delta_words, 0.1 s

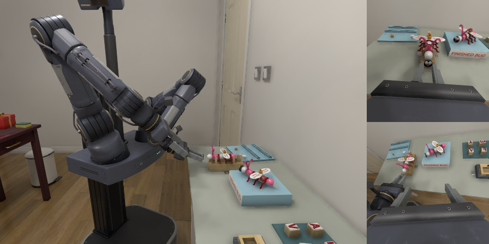R -12 244 615, 66 70 27, 24 15 -96, 89. L 75 381 814, 91 42 2, 2 1 -100, 21. Base. Camera 442, 0 25 97, 100 0 0

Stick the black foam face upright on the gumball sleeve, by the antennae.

R right 0 tipaway 0 L right 11 tipaway 0 close 2 B500500500
